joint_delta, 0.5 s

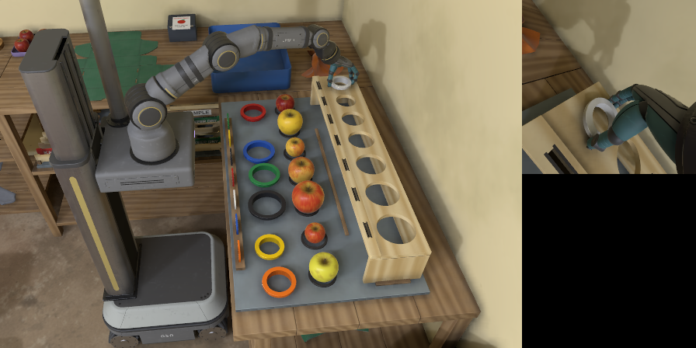R joints -17 56 5 46 -15 42 16, 679 211 137, 2 -2 -100, 98 18 1, 67, tips 12 -1 105, 18 80 107, 3 77 105. Torso joints 512. Base. Camera 281 -1105 1028, 7 71 -70, 100 -10 0

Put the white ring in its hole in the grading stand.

R500500500501500499500505t500497500i500503500m500502500 B500500500
